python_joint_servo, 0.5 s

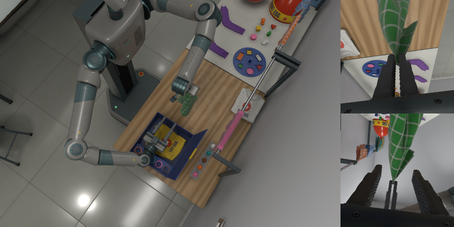R joints 68 69 -94 98 -3 58 -115, 522 -238 274, 1 100 -8, -100 1 0, 59. L joints 117 -5 -109 89 116 -102 -6, 522 -20 382, 0 50 -87, -100 0 0, 8. Torso joints 778. Base. Camera 709 -545 1586, -15 26 -95, 84 55 1
right.servo_j([1.181, 1.203, -1.649, 1.712, -0.051, 1.016, -2.015])
right.gripper.move(0.059)
left.servo_j([2.044, -0.079, -1.896, 1.547, 2.016, -1.773, -0.105])
left.gripper.move(0.008)
torso.move(0.778)
base.move(0.000, 0.000, 0.000)

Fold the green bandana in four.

left.gripper.move(0.004)
